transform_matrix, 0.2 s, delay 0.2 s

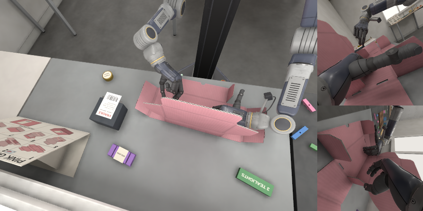R 452 -126 106, 69 0 -73, 0 100 0, 28, tips 15 25 125, 23 68 125, 6 68 126, -10 40 66, -22 40 59. L 447 69 12, -11 -51 -85, -3 86 -51, 40, tips 122 -2 32, 21 -58 126, 4 -58 125, -12 -59 122, -26 -62 109. Base. Camera 713 -28 682, -34 -21 -92, -28 95 -11
right matrix: -0.728 -0.002 0.686 0.452 -0.001 1.000 0.002 -0.126 -0.686 0.001 -0.728 0.106; gripper: 0.028; thumb: 0.015 0.025 0.125; index: 0.023 0.068 0.125; middle: 0.006 0.068 0.126; ring: -0.010 0.040 0.066; little: -0.022 0.040 0.059
left matrix: -0.993 -0.031 -0.111 0.447 0.031 0.859 -0.511 0.069 0.111 -0.511 -0.852 0.012; gripper: 0.040; thumb: 0.122 -0.002 0.032; index: 0.021 -0.058 0.126; middle: 0.004 -0.058 0.125; ring: -0.012 -0.059 0.122; little: -0.026 -0.062 0.109
base: 0.000 0.000 0.000

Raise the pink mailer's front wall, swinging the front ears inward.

right matrix: -0.811 0.014 0.585 0.368 0.014 1.000 -0.005 -0.128 -0.585 0.004 -0.811 0.116; ring: -0.010 0.040 0.065; little: -0.021 0.039 0.060
left matrix: -0.990 -0.045 -0.133 0.445 0.027 0.868 -0.495 0.068 0.138 -0.494 -0.858 -0.001; thumb: 0.122 -0.001 0.031; index: 0.021 -0.057 0.126; middle: 0.006 -0.056 0.127; little: -0.023 -0.062 0.109
